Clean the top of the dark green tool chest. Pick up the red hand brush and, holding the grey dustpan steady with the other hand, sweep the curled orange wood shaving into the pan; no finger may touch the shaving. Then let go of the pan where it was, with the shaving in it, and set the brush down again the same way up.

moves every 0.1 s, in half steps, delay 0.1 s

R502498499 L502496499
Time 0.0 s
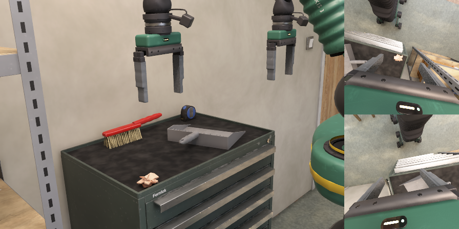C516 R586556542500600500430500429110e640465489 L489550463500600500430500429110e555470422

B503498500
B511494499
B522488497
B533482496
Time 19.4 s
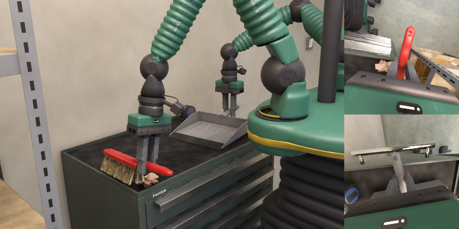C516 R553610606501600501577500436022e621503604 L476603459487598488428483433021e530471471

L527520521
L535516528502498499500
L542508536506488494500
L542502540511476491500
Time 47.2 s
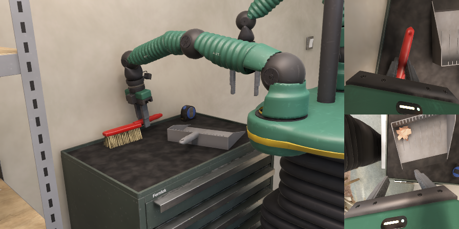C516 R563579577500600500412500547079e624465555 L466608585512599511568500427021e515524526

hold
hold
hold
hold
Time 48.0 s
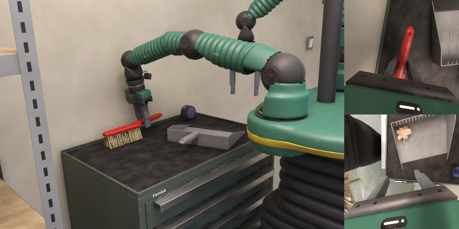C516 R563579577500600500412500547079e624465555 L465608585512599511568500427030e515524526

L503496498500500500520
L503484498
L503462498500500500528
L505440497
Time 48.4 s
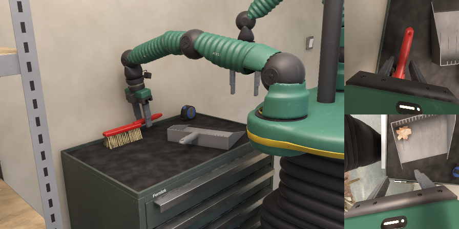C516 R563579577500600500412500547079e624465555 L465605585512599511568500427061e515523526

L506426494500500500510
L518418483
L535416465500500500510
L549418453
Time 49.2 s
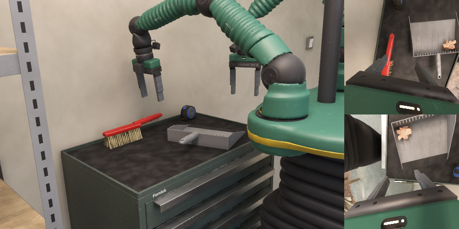C516 R563578577500600500412500547079e624465555 L477575572511599512568501427085e529491517

hold
hold
hold
hold
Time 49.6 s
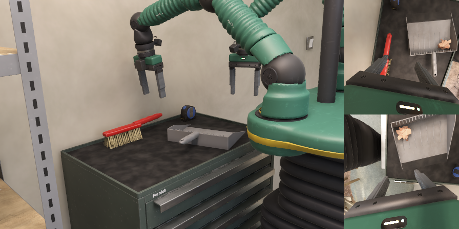C516 R563579577500600500412500547079e624465555 L478575572512599511568500427085e529490516

hold
hold
L501496497
hold
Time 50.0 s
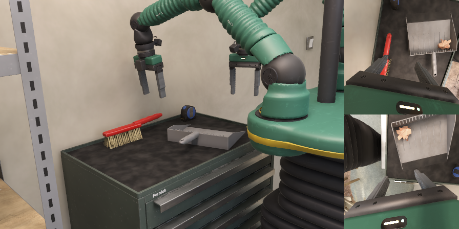C516 R563579577500600500412500547079e624465555 L478575572512599511568500427085e529490516

hold
hold
hold
hold
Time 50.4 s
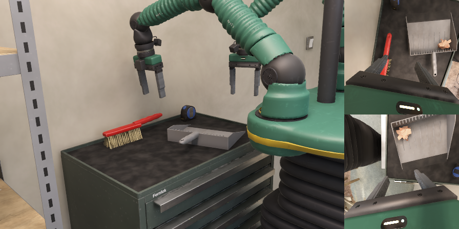C516 R563579577500600500412500547079e624465555 L477574572512599511568500427085e529490516

hold
hold
hold
hold
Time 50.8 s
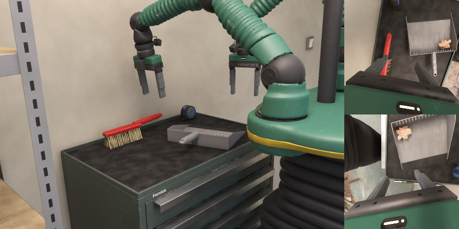C516 R563579577500600500412500547079e624465555 L477574572512599511568500427085e529490516

done
